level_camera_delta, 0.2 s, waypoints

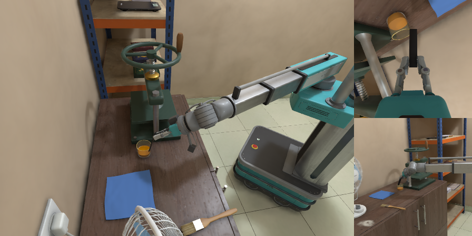R -38 537 526, -83 56 4, -26 -32 -91, 16. Camera 1407, 4 65 76, 100 -6 0

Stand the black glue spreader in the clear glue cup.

R490497504525496499484
